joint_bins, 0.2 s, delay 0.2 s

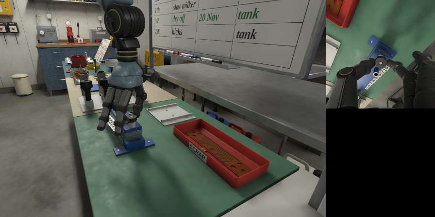R joints -15 64 -32 110 74 30 85, 632 -120 121, 0 0 -100, -92 -39 0, 27, tips 0 -26 175, 30 94 176, 0 25 178, -30 102 174. Torso joints 748. Base. Camera 385 -614 380, 56 73 -40, 80 -60 1

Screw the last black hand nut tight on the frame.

128 128 128 128 128 128 128 48 128 126 128 128 128 128 128 131 129 128 128 128 128 128 128 128
